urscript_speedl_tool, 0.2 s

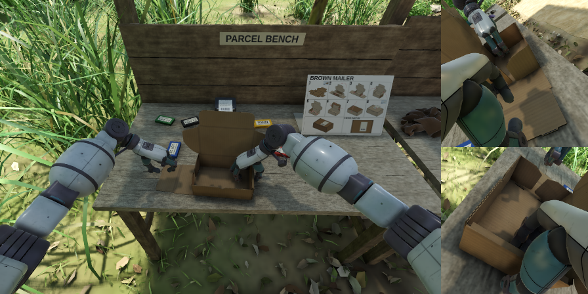R 117 739 539, 10 100 -2, -99 10 9, 50, tips 21 23 153, 30 93 154, 6 93 154. L -237 718 557, 18 98 0, -98 18 4, 17, tips 25 -32 134, 26 -84 136, 8 -54 93. Base. Head 0 46. Camera 765, 0 72 70, 100 0 0

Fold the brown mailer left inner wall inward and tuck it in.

speedl(in_tool([0.000, 0.000, 0.000, 0.00, 0.00, 0.00]), a=5) # right
rq_move(134) # right
set_thumb([0.000, 0.000, 0.000]) # right
set_index([0.000, 0.000, 0.000]) # right
set_middle([0.000, 0.000, 0.000]) # right
speedl(in_tool([-0.010, 0.070, 0.097, 0.00, 0.00, 0.00]), a=5) # left
rq_move(220) # left
set_thumb([0.000, 0.000, 0.000]) # left
set_index([0.000, 0.000, 0.000]) # left
set_middle([0.000, 0.000, 0.000]) # left
set_base([0.000, 0.000, 0.00])
set_head([0.00, 0.00])
